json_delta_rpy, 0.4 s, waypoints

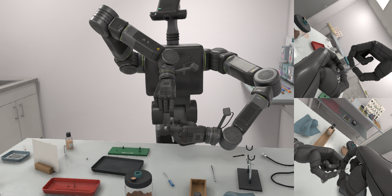R 445 -36 197, 4 1 -100, 99 -16 3, 0, tips 18 36 106, 21 53 108, 7 45 63, -10 43 56, -22 42 51. L 437 -40 176, -65 -73 21, -75 67 2, 0, tips 18 -36 106, 19 -55 108, 7 -45 62, -11 -43 55, -23 -42 51. Base. Camera 1377 -72 502, -97 -5 -24, -4 100 -4

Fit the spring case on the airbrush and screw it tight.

{"right": {"position": {"x": -0.4, "y": -0.5, "z": 0.0}, "rotation": {"roll": -0.8, "pitch": 0.1, "yaw": -15.5}, "thumb": {"thumb_x": 0.0, "thumb_y": 5.7, "thumb_z": -3.2}, "index": {"index_x": -0.3, "index_y": -7.1, "index_z": -4.5}, "middle": {"middle_x": 0.0, "middle_y": -0.8, "middle_z": 0.5}, "ring": {"ring_x": -0.1, "ring_y": 0.2, "ring_z": -0.2}, "little": {"little_x": 0.3, "little_y": 0.0, "little_z": 0.0}}, "left": {"position": {"x": -0.2, "y": 0.6, "z": 0.1}, "rotation": {"roll": 0.0, "pitch": -0.1, "yaw": 0.0}, "thumb": {"thumb_x": 1.8, "thumb_y": -18.9, "thumb_z": -11.1}, "index": {"index_x": 5.2, "index_y": 20.5, "index_z": -18.0}, "middle": {"middle_x": 0.0, "middle_y": 0.0, "middle_z": -0.5}, "ring": {"ring_x": -0.2, "ring_y": -0.1, "ring_z": -0.4}, "little": {"little_x": 0.9, "little_y": 0.3, "little_z": -0.7}}}
